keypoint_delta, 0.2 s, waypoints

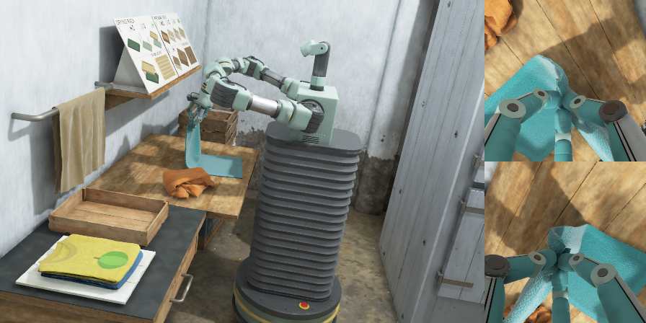R -126 560 2137, -31 95 5, 95 32 -5, 7, tips 0 -19 143, 2 -2 146, -13 0 145. L -153 561 1944, -31 95 5, -93 -32 18, 4, tips 0 5 146, 9 -7 146, -10 -8 142. Base. Camera 1593, 4 35 94, 99 -11 0

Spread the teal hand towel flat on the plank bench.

R474518501497501499527507497t500518491i468485471m533488476 L474518501496501501528507495t500475483i470519474m519514485
